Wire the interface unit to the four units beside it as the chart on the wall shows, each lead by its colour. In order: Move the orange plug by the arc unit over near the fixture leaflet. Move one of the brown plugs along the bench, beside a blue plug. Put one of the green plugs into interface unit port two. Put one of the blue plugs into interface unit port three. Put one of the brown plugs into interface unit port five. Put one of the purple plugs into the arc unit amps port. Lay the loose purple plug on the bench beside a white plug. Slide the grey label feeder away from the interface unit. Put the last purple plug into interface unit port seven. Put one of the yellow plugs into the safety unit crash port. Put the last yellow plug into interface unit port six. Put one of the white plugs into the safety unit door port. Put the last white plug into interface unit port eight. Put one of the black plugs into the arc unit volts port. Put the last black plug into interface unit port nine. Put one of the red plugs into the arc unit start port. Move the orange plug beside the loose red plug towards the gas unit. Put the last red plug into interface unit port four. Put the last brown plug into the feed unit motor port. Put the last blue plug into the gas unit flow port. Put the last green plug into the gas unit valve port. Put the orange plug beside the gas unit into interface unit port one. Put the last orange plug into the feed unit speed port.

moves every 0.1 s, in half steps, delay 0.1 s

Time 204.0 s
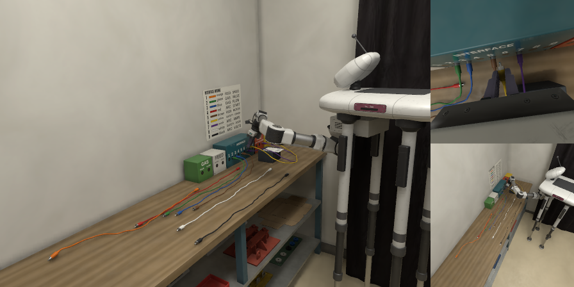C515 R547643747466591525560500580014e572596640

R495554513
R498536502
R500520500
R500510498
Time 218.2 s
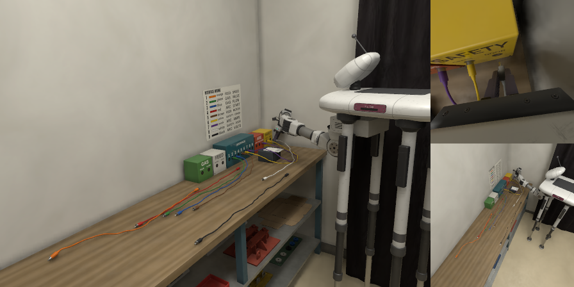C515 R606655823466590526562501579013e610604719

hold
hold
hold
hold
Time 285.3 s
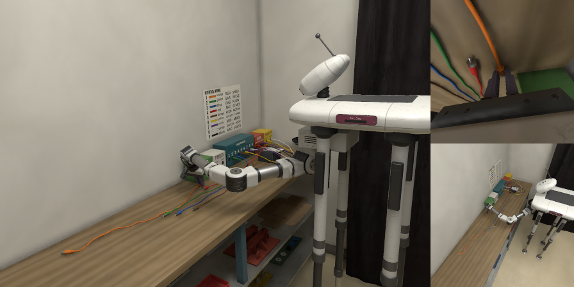C515 R470665649521591536414500551014e515624558

R500500500500500500500
hold
hold
hold
R500502500500500500514
R500502500500500500512
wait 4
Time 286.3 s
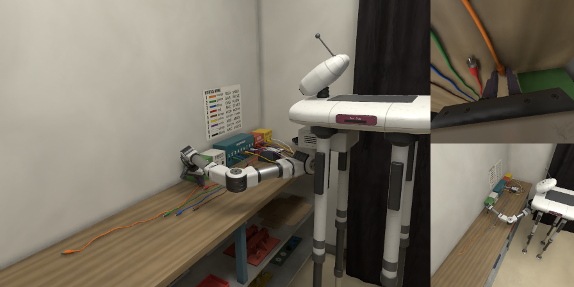C515 R470665649521591537414499551025e515624558

R500494500
R499476494
R501456488498500500500
R506456483489506507500
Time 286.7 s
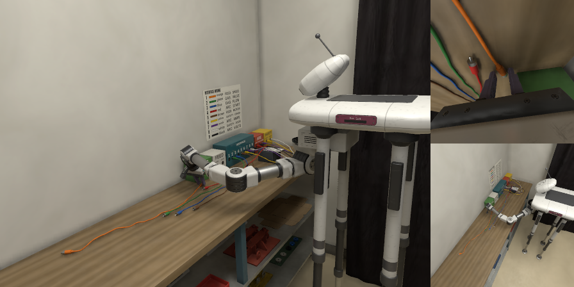C515 R470663649521591537414499551026e515623557

R510466485479512512500
R513478486474516517500
R511484489470516520500
R511488491470516522500
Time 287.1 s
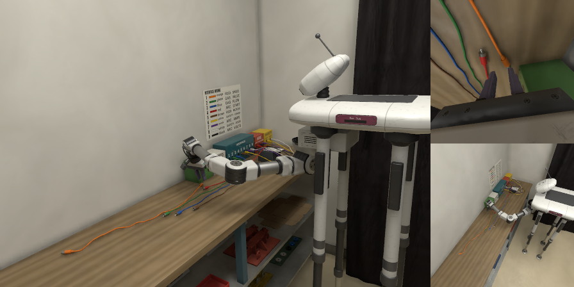C515 R472655645516596523418499557026e514614558

R513488490472516521500
R513490490472516521500
R513490490472516523500
R515492492473518525500
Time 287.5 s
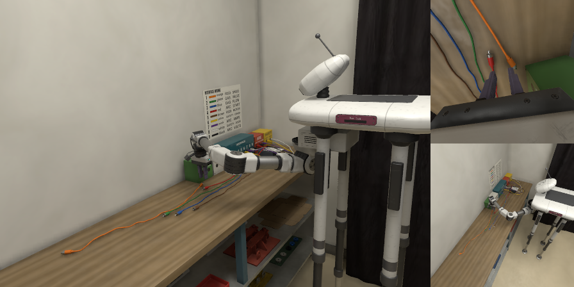C515 R475653643501600502425500567026e514604561

R515492492475518525500
R517496492477516525500
R517498492477516527500
R517500494480514522500
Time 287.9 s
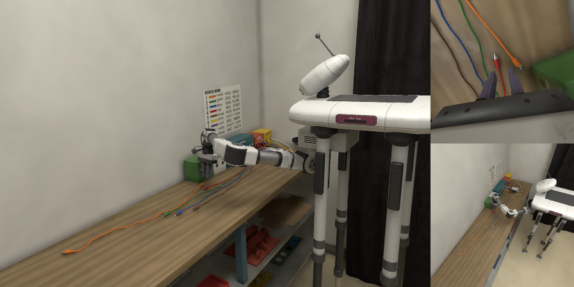C515 R478651641482597484435500576026e516596564

R514500496486510518500
R510502497491506511500
R506500499495504507500
hold
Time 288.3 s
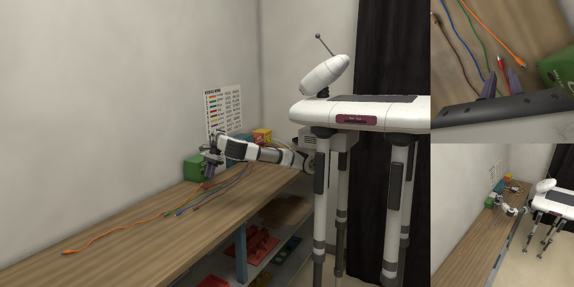C515 R481651640467591476441500581026e517591565

R502500500498502502500
hold
hold
hold
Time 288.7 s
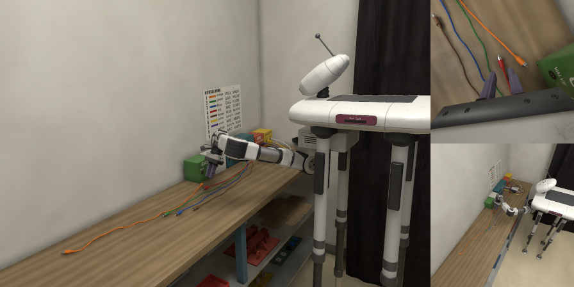C515 R481651640465590475442500582026e517590566

R491512493500494500500
R482524486500490498500e495520493
R476538481502486498500
R475548479502482500500
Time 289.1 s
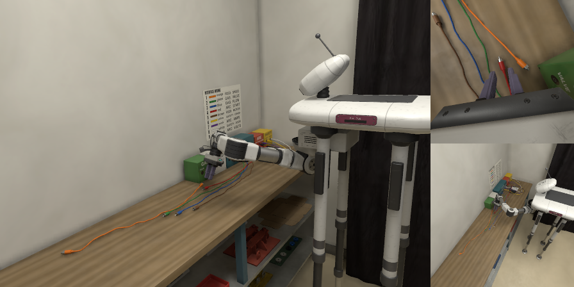C515 R480654639466590474439500579026e516592565

R482546486500488500500
R493540493
R498528498
R500518500
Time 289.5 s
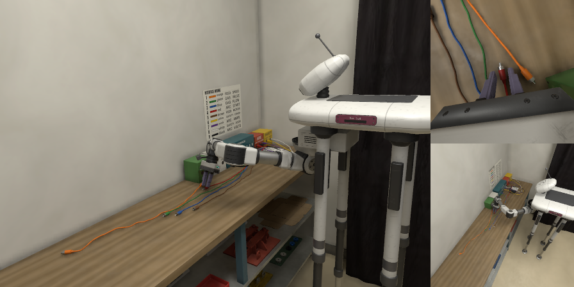C515 R476664636469591471433500574026e515598565

R500510500
R500506500
hold
hold
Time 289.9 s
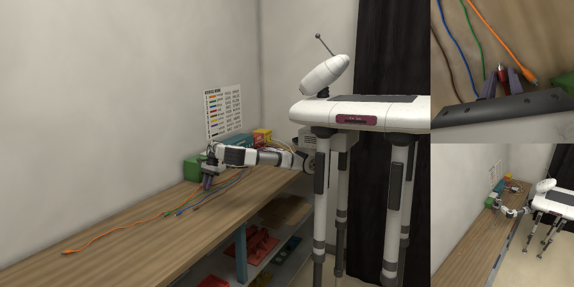C515 R476666636469591472433500574025e515599565

R500502500500498500474
hold
hold
hold
hold
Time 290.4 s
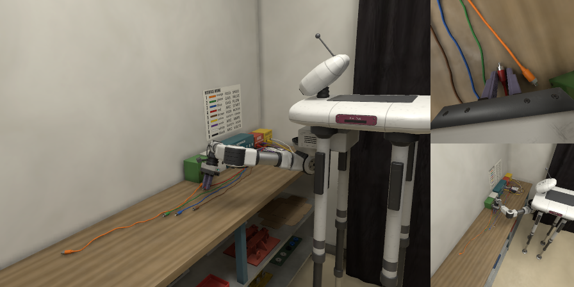C515 R476666636469591472432500574014e514599565

hold
R502488498
R506464495500502500500
R511434495500506500500
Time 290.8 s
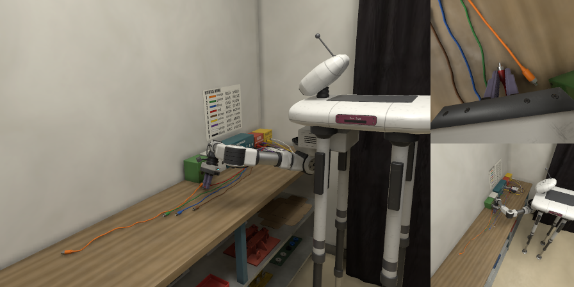C515 R476664636469591471433500574014e515598565

R518412498500514500500
R529402511500520500500
R545406527500524500500
R559420543500526500500
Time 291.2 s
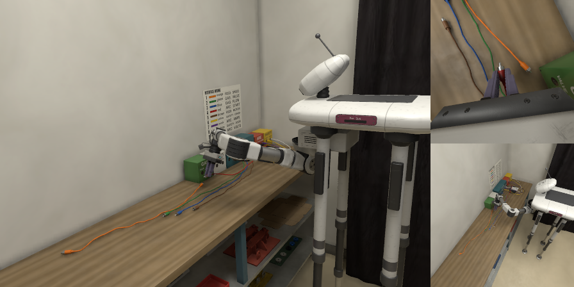C515 R481645637466591476441500581014e518589562

R569438556500528500500
R574452568500528498500e497480541
R579460571498528498500
R579464573500530500500
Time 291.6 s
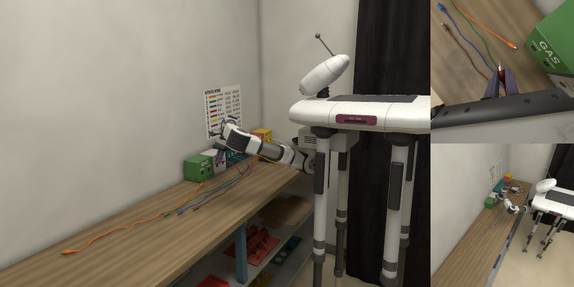C515 R496633649462591483459500591014e520582567

R579466575500532500500
R579470577500532500500
R580476579500532500500
R580484579502532500500
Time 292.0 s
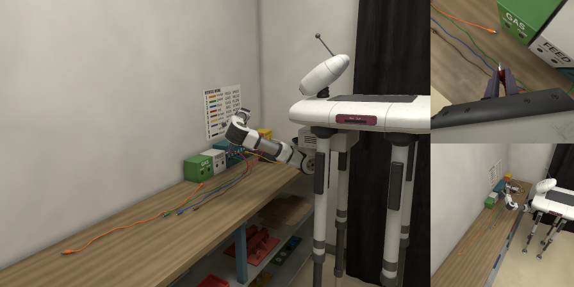C515 R513626665458590492481500598014e519577579

R580490581502532498500e501496574
R580496583500532498500e503500580
R578500586500534500500e508500584
R578502586500534500500e510506585
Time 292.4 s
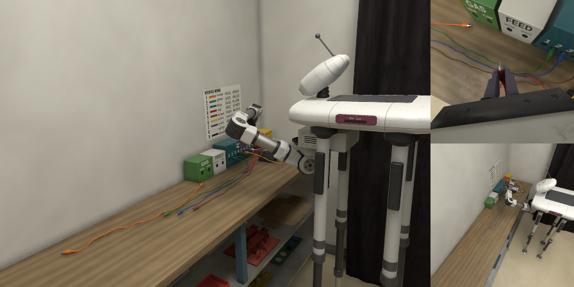C515 R530624683458591502505501600014e520575596

R578502586502532500500e505528594
R576506586502530500500e509532594
R573508588502530500500e520522590
R555518592500532500500
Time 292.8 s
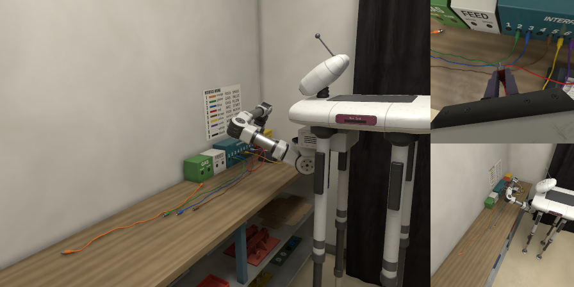C515 R547625701459591512528500596014e522579615

R529532597500530500500
R494550591502528500500
R463564579502528500500
R445574565502526500500
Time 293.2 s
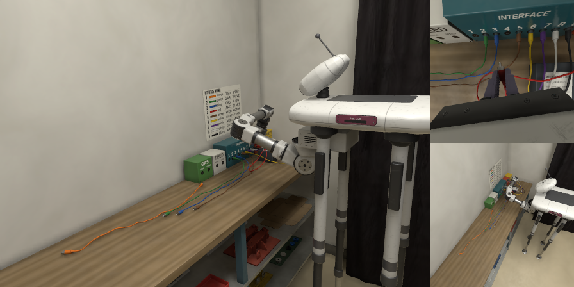C515 R551633721463591520548501588014e526585631

R442582555502524500500
R448580542502518500500
R459570529
R470550520
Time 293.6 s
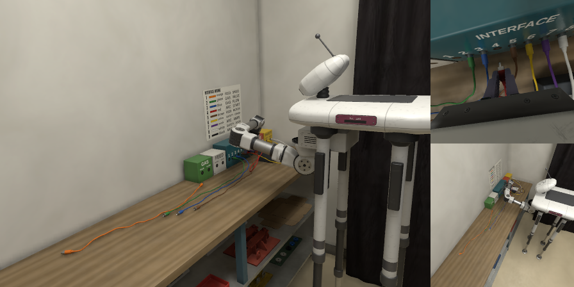C515 R540651732466591525561500579014e523597634

R479526512
R485508508
R492502503
hold
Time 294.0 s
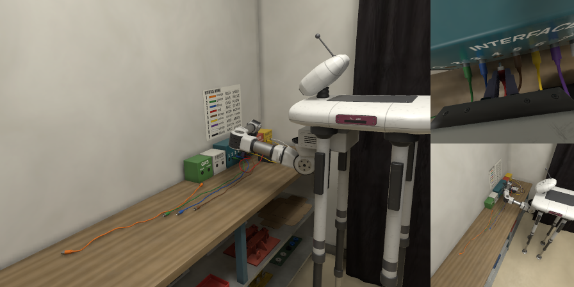C515 R536654734466591526561500579014e523599634

R500500500
hold
hold
hold
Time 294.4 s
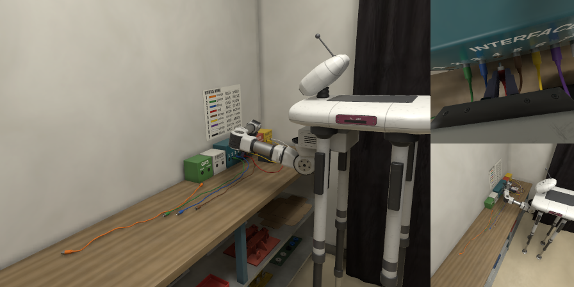C515 R536654734466591526561500579014e523600634

hold
hold
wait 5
R498500502
R494498505
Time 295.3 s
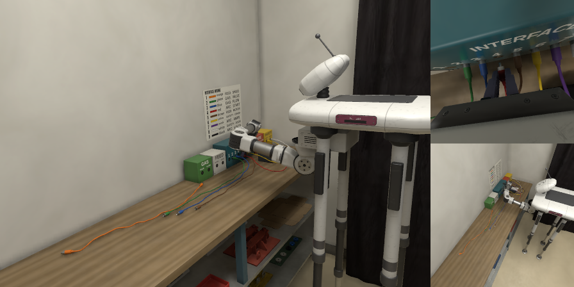C515 R536654734466591526561500579014e523600634

R491498507500502500500
R491498507
R491498507
R491498507
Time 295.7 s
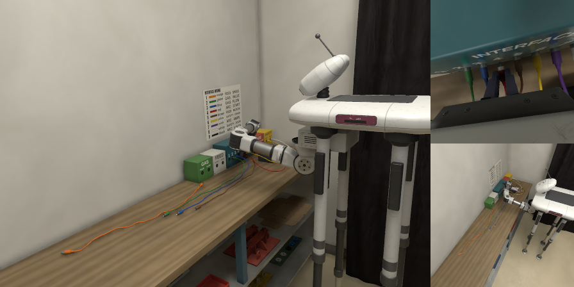C515 R535654735467591526562500579014e523600635

R491500507
R489500509502500502500
R489500509
R487500512
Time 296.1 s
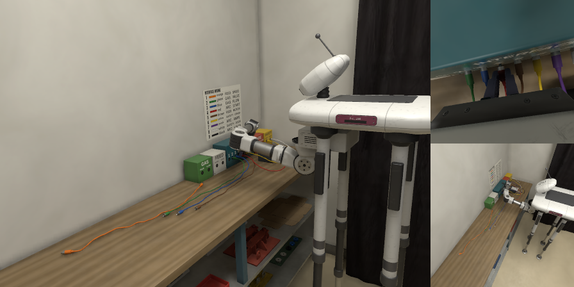C515 R533654736467591526562500579014e524600635

R483500512
R483500514
R483500514
R500500502502500502500
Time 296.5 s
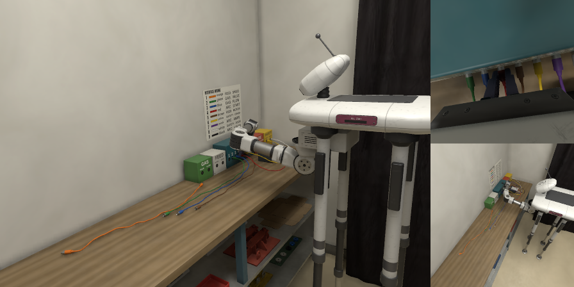C515 R532654737467591525562501579014e524600636

hold
hold
R498500502
hold
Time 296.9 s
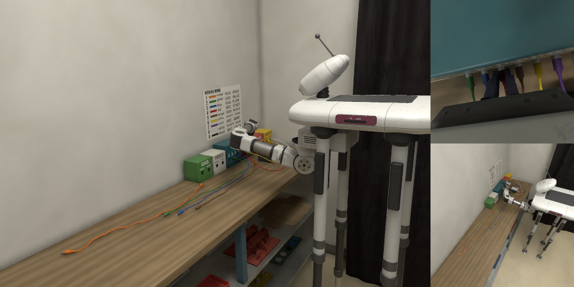C515 R532654737467591525562501579014e524600636

hold
R500500500502500502500
R502500500
hold
hold
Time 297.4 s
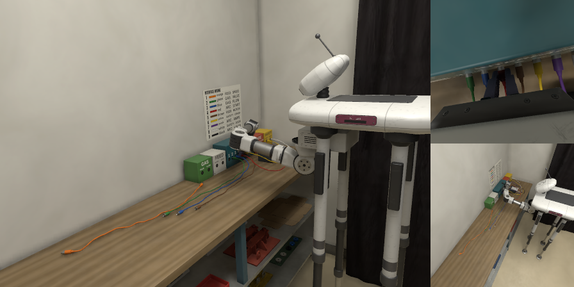C515 R532654737466590526562500579014e524600636

R502498500500500500514
R502498500500500500512
hold
hold
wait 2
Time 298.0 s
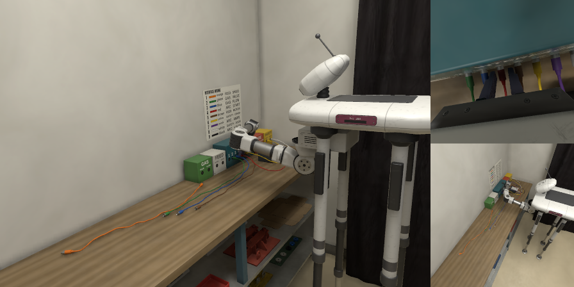C515 R533654737466590526562500579026e524600636

R502488496
R507466491
R505448473500496500500
R496442448500488500500
R481452424500480500500
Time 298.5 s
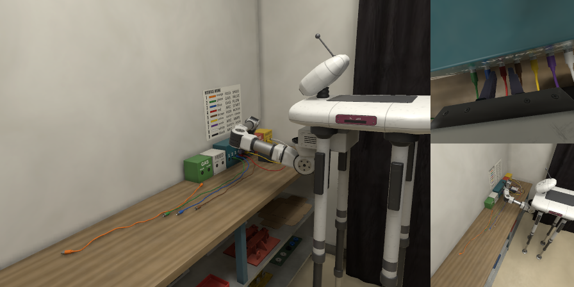C515 R534647735466590526561500579026e523596634

R469472407500476500500
R462490400498474498500
R458498398498472498500
R456500396498472500500
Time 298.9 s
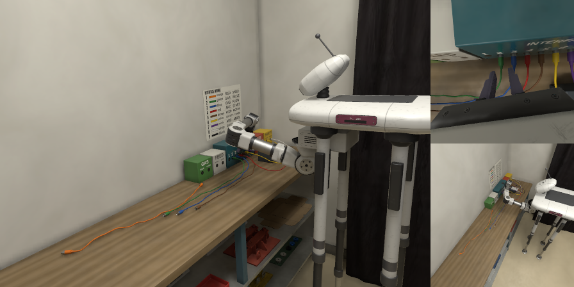C515 R528640716462590520547500588026e519591619

R456502396500470500500
R456502396500468500500
R456500398498468500500
R456500398498468498500
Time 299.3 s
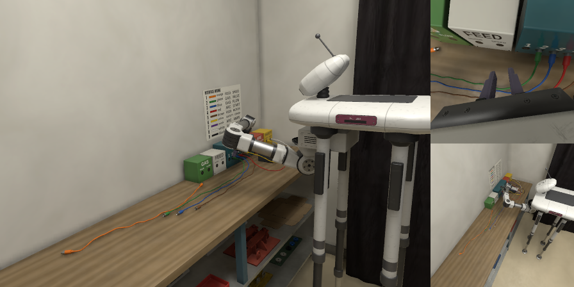C515 R519640694458590512527499596026e515588601

R456502396498468498500
R456500396498466500500e501502417
R456500398500466500500
R456502398500466500500
